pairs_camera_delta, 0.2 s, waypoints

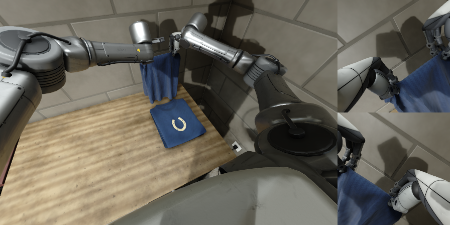R 22 -362 754, -17 49 85, -45 -81 37, 1, tips 16 36 134, 26 53 135, 7 54 137, -11 52 131. L -127 -311 714, 1 42 91, 33 85 -41, 1, tips 16 -36 135, 25 -52 135, 7 -55 137, -11 -52 131. Base. Head -24 52. Camera 729, 0 -62 -79

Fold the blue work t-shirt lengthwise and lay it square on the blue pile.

R: position x=+2 y=+4 z=+0 rotation rx=+0.0 ry=+0.0 rz=+0.1 grip=-1 thumb thumb_x=+6 thumb_y=+45 thumb_z=-24 index index_x=-9 index_y=-24 index_z=-14 middle middle_x=-2 middle_y=-16 middle_z=-9 ring ring_x=+0 ring_y=+0 ring_z=+0 | L: position x=+1 y=+4 z=+1 rotation rx=+0.0 ry=+0.0 rz=+0.1 grip=-1 thumb thumb_x=+7 thumb_y=-47 thumb_z=-25 index index_x=-9 index_y=+25 index_z=-14 middle middle_x=-3 middle_y=+17 middle_z=-9 ring ring_x=+0 ring_y=+0 ring_z=+0 | base forward=+0 left=+0 turn_left=+0.0 | head pan=+0.1 tilt=+0.0
